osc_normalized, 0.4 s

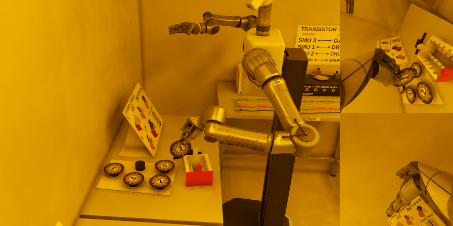R 502 -244 1420, 37 93 -8, 93 -37 4, 104, tips 9 -10 133, 25 112 135, 7 113 135, -11 113 131. L 362 412 1078, 56 14 -81, -31 95 -5, 0, tips 17 -43 134, 26 -57 134, 6 -55 134, -11 -45 62. Base. Camera 155 1704 1859, 19 -88 -44, -98 -20 -1

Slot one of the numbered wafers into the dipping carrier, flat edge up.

[-0.005, -0.006, 0.001, 0.000, 0.000, 0.000, -1.00, 0.000, 0.000, 0.000, 0.000, 0.000, 0.000, 0.000, 0.000, 0.000, 0.000, 0.000, 0.000, -0.495, -0.119, 0.007, 0.116, -0.387, -0.087, 1.00, 0.000, -0.006, -0.004, 0.000, 0.000, 0.000, 0.000, 0.000, 0.000, 0.000, 0.000, 0.000, 0.000, 0.000, 0.000]
